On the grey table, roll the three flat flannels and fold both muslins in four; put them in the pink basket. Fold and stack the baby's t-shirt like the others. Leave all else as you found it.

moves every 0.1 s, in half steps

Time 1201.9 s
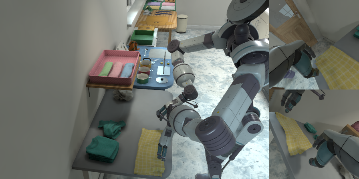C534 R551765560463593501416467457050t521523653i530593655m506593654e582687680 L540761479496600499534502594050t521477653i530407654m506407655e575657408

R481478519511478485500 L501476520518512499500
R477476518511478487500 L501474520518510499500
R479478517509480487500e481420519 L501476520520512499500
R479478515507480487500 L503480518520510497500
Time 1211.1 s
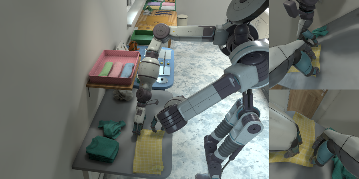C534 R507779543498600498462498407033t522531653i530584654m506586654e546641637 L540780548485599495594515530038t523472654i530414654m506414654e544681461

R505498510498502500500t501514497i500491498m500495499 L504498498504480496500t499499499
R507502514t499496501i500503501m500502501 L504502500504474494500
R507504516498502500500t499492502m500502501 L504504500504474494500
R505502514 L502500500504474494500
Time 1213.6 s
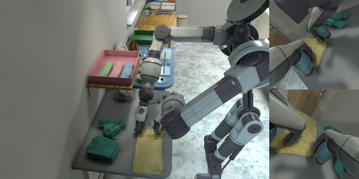C534 R510783550497600497460496409015t522543651i530577653m506581653e550647648 L543783548498600499572502569026t522464652i530418653m506417653e548691462

Rt500502500i500498500m500498500 Lt500493499
Rt500498501i500501501 Lm500502500
Rt500496502 Lt499501501
Rt500497501 Lt500498500i500502500m500503500
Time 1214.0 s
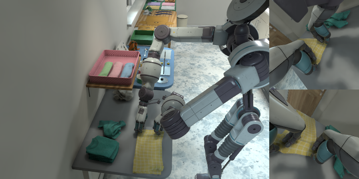C534 R510783550497600497460496409014t522544652i530576653m506579653e550647648 L542783547498600498572503570015t522457651i530422653m506420653e548691462

Rm500499501 Lt500499500
Rt500503499i500498499m500498500 Lt500496499i500504499m500504500
Rt500508498i500494499m500496499 Lt500495499i500505499
Lt500495499m500503500
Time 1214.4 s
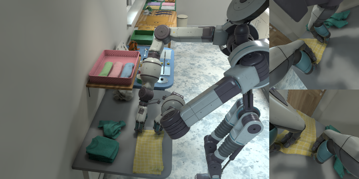C534 R510783550497600497460496409007t522548650i530573653m506576653e550647648 L542783547498600498572503569008t523453650i530427652m506423653e548691462

Lt500496499i500503500
Rt500504499i499496499m500498500 Lt500496499i500502500m500503500
Rm500498500 Li500502500
Rt500503500m500498500 Lt500497500i500502500m500503500
Ri500497499m500498500 Li500503500
Lt500497499m500504499
Rt500499500i500498500 Lt500497499
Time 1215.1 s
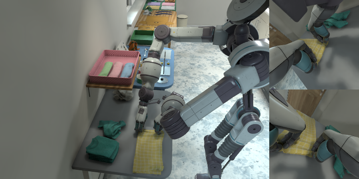C534 R510783550497600497460496409000t522552650i529570653m506572653e550647648 L542783547498600498572503569001t523450650i530429653m506426653e548691462

Rt500496502i500500501m500501501 Lt499500501i500501500m500503500
Rt500501500i500498500m500499500 Lt500497499i500503499m500503499
Rt501505499i500495499m500498500 L502504500t500495499i500504499m500504499
Rt501507498m500497499 Li500504499m500504499
Ri500495498 Lt500495499
Ri500494498m500498499 Lt500494498m500504499
Rm500499500 Li500505498
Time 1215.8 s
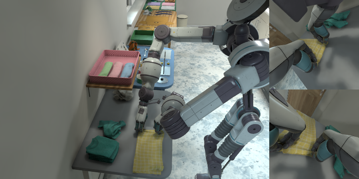C534 R510783550497600497460496409000t522552651i530569653m506569652e550647648 L542783547498600498572503569000t523449651i530431653m506429653e548691462

Rt500505498
Rt500506498m500499500
hold
R498498500 L502500500
R498492500 L502494500
R498486500 L500488500
R500482498 L500482498m500502500
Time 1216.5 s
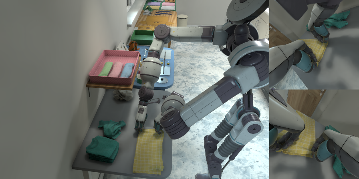C534 R510782550497600497459496409000t522553650i530569653m506568652e550645648 L542782547498600498572503569000t522448650i530431653m506431653e548691462

R502484496502500502500 L500482498502500500500
R502486496504502502500 L502486496506500500500
R502484494506502502500 L502488494508500499500t501494499
R502484494508502501500 L503486492508500501500
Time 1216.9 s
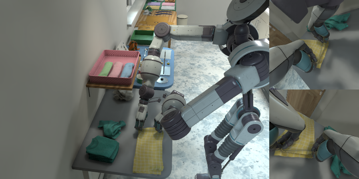C534 R510778550496600499459497409000t522554650i530568653m506568652e549642647 L542778547498600501572501570000t521448651i530431653m506432653e549690459

R501486492508502501500 L504486494508500501500i499505499m500501500
R502486494508504501500 L504488494508500499500t501494498i499506499e502486478
R502484494506504502500 L502488494508500499500m500502500
R502484494506502504500t500492503i500503501m500502502e497486492 L502486494508500499500t502493498i500507498
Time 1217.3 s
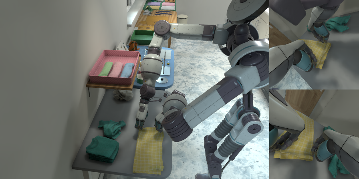C534 R510775548495600504457502410000t521554650i530568653m506568652e548637644 L543775546498600507572497569000t521447651i529431654m506433653e550687454

R502490496t500495503i500500501m500499502e498492494 L504490494506500500500
R500494498504500500500t500497503e500496496 Li500505498m501502499
R500500500t500502501i500498501m500496500e500498498 Li500506498m501503499
R500500500500500500500i500497500m500496500e500500498 Lt501493498
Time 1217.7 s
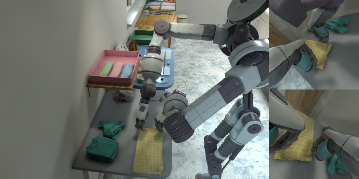C534 R510773548494600507456504410000t521550653i530568654m506567654e548636643 L543774545497600509572495569000t521446651i530433653m506433653e551686452

Ri500496500
Rt501506498i500497499m500499499
Rt502512496i500494497m500498498
Rt502513496i499493497m500497499 Lm500503499
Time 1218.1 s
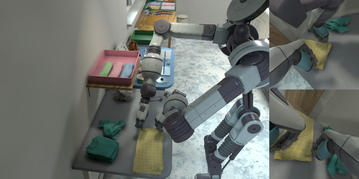C534 R511774548494600507456503410000t521553653i530566654m506564653e548636643 L543774545498600509572495569000t521446651i530433653m506433654e551686452

R500500500t501504499i499498499m500500501 L500500500
Rt501502500i500498500 Li499507498
L500498500t502492497
Rt501502499i500498499e503508508 L502498500m500503498
R500502500t500502499i500498499
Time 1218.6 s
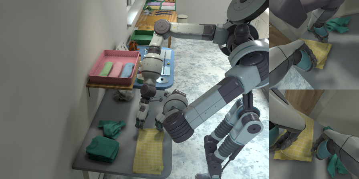C534 R511774548494600507456503410000t521552653i530567655m506564654e548636644 L543774545498600509572495569000t521446651i529433654m506434654e551686452

R500502502
hold
hold
Rt501503499i499497499
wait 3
